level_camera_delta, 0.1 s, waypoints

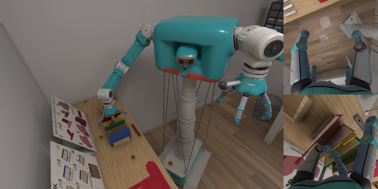R -273 745 756, 1 100 0, 44 0 -90, 0, tips 0 -4 123, 94 0 110, 0 5 122, -94 0 110. L 291 379 395, 0 100 0, -80 0 59, 126, tips 0 73 123, 73 0 123, 0 -73 123, -73 0 123. Base. Camera 851, -6 59 80, 99 11 0

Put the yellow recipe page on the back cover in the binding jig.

R499409502503494508500t500526478i492500506m500467467r508500506 L500500500 B500500500
